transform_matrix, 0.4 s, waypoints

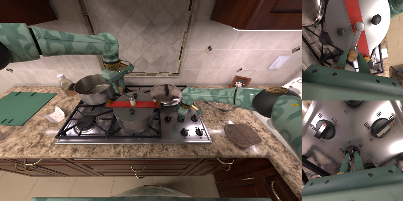R 513 -201 35, 0 0 -100, -86 51 0, 13. L 535 166 263, 0 0 -100, -85 52 0, 31. Base. Head 0 45. Camera 111 1 597, 71 0 -71, 0 -100 0
right matrix: -0.510 -0.860 0.000 0.513 -0.860 0.510 0.005 -0.201 -0.004 0.003 -1.000 0.035; gripper: 0.013
left matrix: -0.522 -0.853 0.001 0.535 -0.853 0.522 -0.003 0.166 0.002 -0.002 -1.000 0.263; gripper: 0.031
base: 0.000 0.000 0.000
head: 0.001 0.785

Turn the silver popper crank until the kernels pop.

right matrix: -0.514 -0.858 -0.001 0.514 -0.858 0.514 0.003 -0.204 -0.002 0.002 -1.000 0.036; gripper: 0.000
left matrix: -0.499 -0.866 0.001 0.534 -0.866 0.499 -0.003 0.167 0.002 -0.002 -1.000 0.262
